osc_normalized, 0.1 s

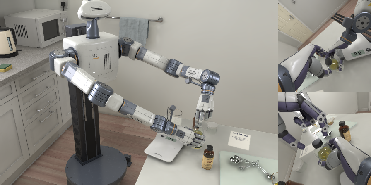R 717 185 70, 14 89 -43, 99 -15 1, 46, tips 16 15 124, 22 73 125, 5 78 125, -12 80 121, -27 74 109. L 715 176 156, 0 0 -100, -49 87 0, 60, tips 15 -9 124, 23 -84 125, 6 -85 125, -10 -40 66, -22 -39 60. Base. Camera 1339 -783 844, -67 60 -44, 66 75 2

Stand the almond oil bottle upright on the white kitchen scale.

[0.000, 0.000, 0.000, 0.000, 0.000, 0.000, 0.35, 0.000, 0.000, 0.000, 0.000, 0.000, 0.000, 0.000, 0.000, 0.000, 0.000, 0.000, 0.000, 0.000, 0.000, 0.000, -0.018, 0.033, 0.091, -0.024, -0.037, 0.056, -0.27, 0.000, 0.000, 0.000, 0.000, 0.000, 0.000, 0.000, 0.000, 0.000, 0.000, 0.000, 0.000, 0.000, 0.000, 0.000, 0.000, 0.000, 0.000]
